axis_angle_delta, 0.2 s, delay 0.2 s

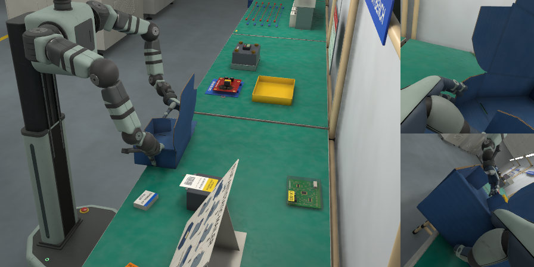R 438 -134 18, 2 17 -99, -1 99 17, 6, tips 13 32 103, 17 49 105, 4 51 105, -11 51 102. L 425 182 56, 3 -92 -40, -100 -4 0, 81, tips 13 10 103, 18 -89 104, 3 -90 105, -17 -90 102. Base. Camera 933 -1542 940, -20 86 -47, 97 23 2

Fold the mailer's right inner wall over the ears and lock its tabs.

right position: -0.3 -0.2 -1.7; rotation: -0.82 0.54 -0.20 1.3; gripper: 0.0; thumb: 0.1 0.7 -0.2; index: -0.1 -0.4 -0.1; middle: 0.0 -0.1 0.0; ring: 0.0 -0.1 -0.1
left position: 0.2 0.0 -1.0; rotation: 0.99 0.08 -0.06 2.7; thumb: 0.1 0.0 0.0; index: 0.0 0.0 0.0; middle: 0.1 0.0 0.0; ring: 0.6 0.0 0.0
base: 0.0 0.0 0.0
